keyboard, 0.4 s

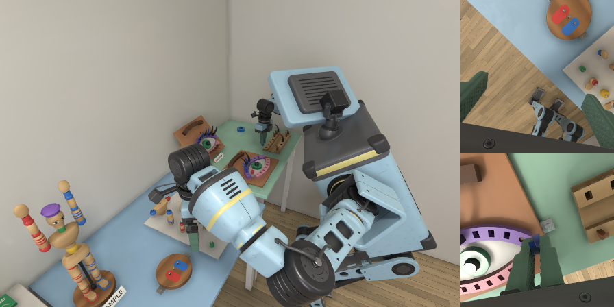R 182 646 1178, 1 100 1, 62 -1 78, 8. L -94 495 429, -1 100 0, -9 0 100, 110. Base. Camera 1492, 0 53 85, 100 1 0

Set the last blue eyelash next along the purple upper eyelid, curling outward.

R> a55 f27 s62 e4 x8
